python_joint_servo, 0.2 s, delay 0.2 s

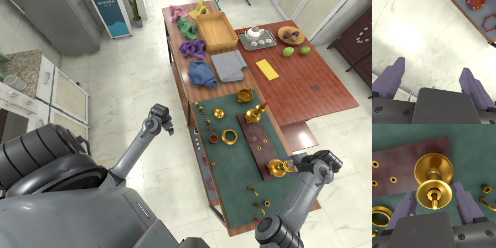R joints 39 2 3 47 5 -86 21, 634 -290 203, 0 0 -100, -50 -87 0, 65. L joints -17 -4 16 111 5 -94 -21, 317 337 164, 0 0 -100, 0 -100 0, 94. Torso joints 670. Base. Camera 199 40 977, 25 26 -93, 72 -70 0
right.servo_j([0.685, 0.037, 0.053, 0.812, 0.087, -1.501, 0.371])
right.gripper.move(0.065)
left.servo_j([-0.290, -0.078, 0.277, 1.940, 0.085, -1.640, -0.373])
left.gripper.move(0.094)
torso.move(0.670)
base.move(0.000, 0.000, 0.000)

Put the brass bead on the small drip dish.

right.servo_j([0.669, 0.035, 0.051, 0.838, 0.089, -1.512, 0.372])
right.gripper.move(0.068)
